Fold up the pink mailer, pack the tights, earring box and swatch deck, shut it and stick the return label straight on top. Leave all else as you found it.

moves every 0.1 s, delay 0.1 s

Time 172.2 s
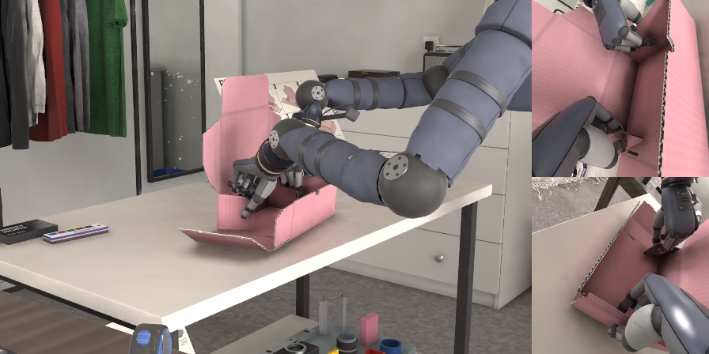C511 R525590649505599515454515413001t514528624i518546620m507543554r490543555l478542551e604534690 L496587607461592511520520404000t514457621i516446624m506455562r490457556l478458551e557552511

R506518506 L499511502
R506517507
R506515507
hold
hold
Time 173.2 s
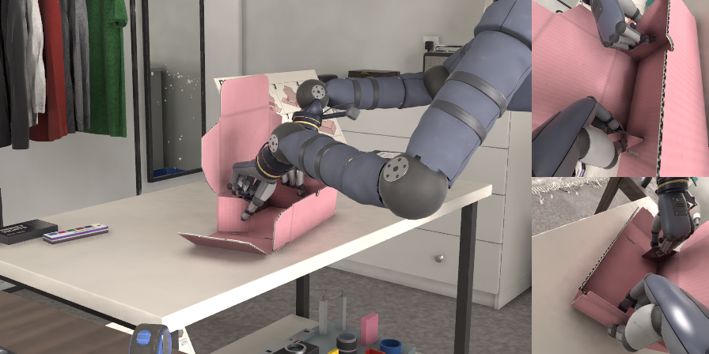C511 R526589650505599512455513412002t514528624i518546620m507544556r490543556l478542551e605534691 L496589608461591512519521404000t514457621i517446624m506455562r490457556l478458551e557553511

R502503508491501502500
R502502508491501502500t505538483
R502500508491501502500i504482488
R502499509492501502500
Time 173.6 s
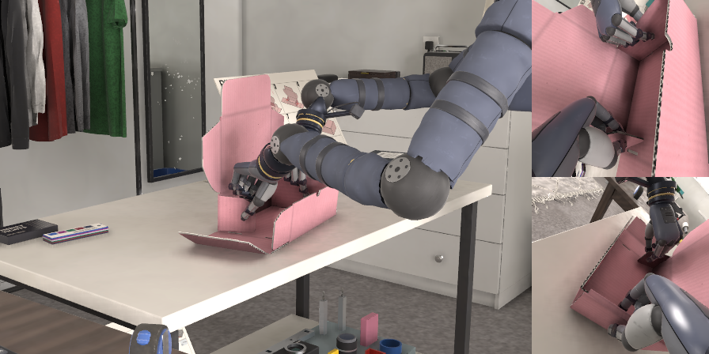C511 R526587650501600503454503411003t514529625i518547621m507546560r490543556l478542551e609536693 L496589609460591513519522404000t512457621i517446624m506454561r490457556l478458551e558553511

R501500508494501502500
hold
hold
hold
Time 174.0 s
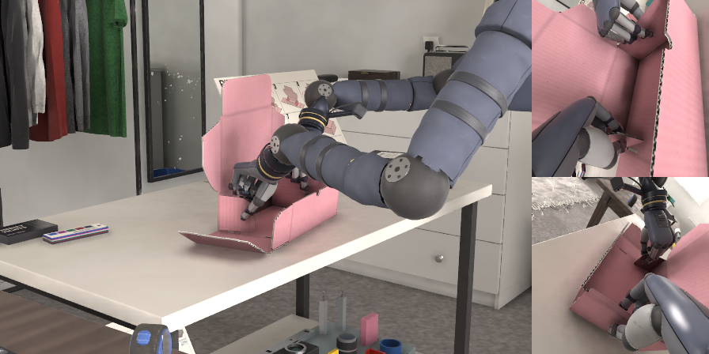C511 R527587651499600498454497411003t514529624i518547621m507548562r490543556l478542551e611536694 L496589609460591513519522404000t512457621i517447624m506454561r490457556l478458551e558553511

hold
R499501504498502500500t502520494i502490494m500499500
R499500503498504500500t501500500i500499500m500500501
Rt500499500i499501500
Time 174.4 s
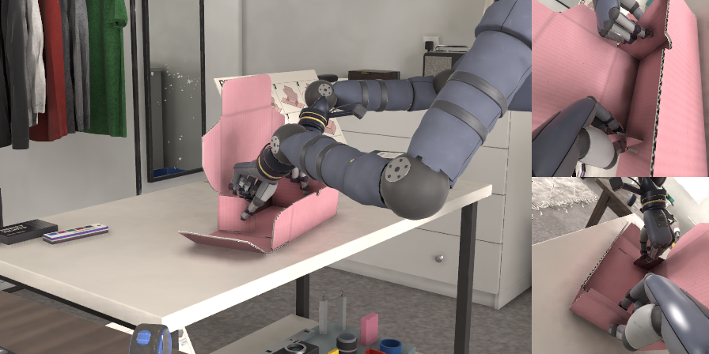C511 R527586651499600498453497412004t514529625i518548621m507548563r490543556l478542551e611536694 L496589609460591513519522404000t512457621i517447624m506454561r490457556l478458551e558553511

Rt500497500i499502500
R499502503t500496499i500502499
R499503504t500495500i499507501m500498502r500499502l500499501
R499503505t501499500i499512502m500496506r500497503l501498505
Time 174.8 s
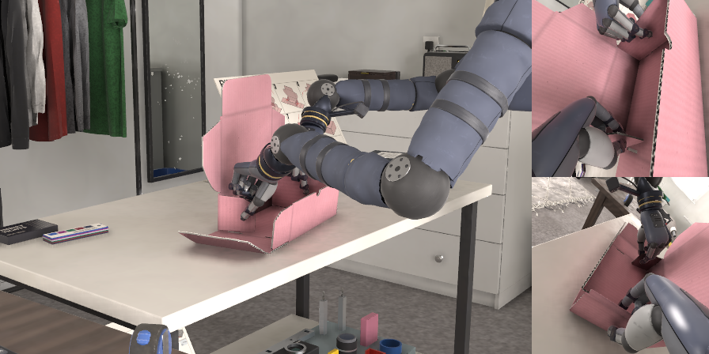C511 R527586651498600496451496413010t514525624i517553622m507548563r490543556l478542551e613537694 L496589609460591513519522404000t512457621i517447624m506454561r490457556l478458551e558553511

R499503506t501501500i498514502m500497507r500498506l500499503
R500505506t501503500i498513502m499496509r500499504l501499506e502497504
R500506506m499498509l500499504
R499507507i500500501m499499508r500500502
